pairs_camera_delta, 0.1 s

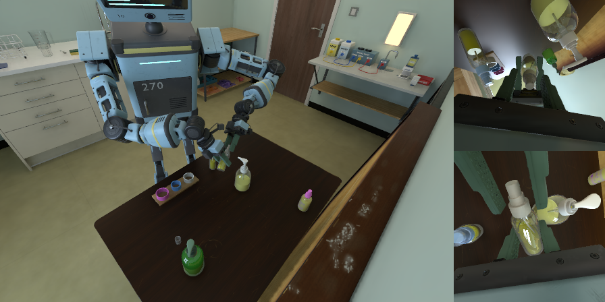R -9 49 898, 53 65 55, 68 6 -73, 33. L 8 -10 909, -35 90 -27, 54 -4 -84, 40. Base. Camera 1545, 4 -76 -65

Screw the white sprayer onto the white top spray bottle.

R: position x=-2 y=-2 z=-3 grip=-8 | L: position x=+9 y=-22 z=+5 rotation rx=-0.3 ry=+0.3 rz=-0.3 | base forward=+0 left=+0 turn_left=+0.0
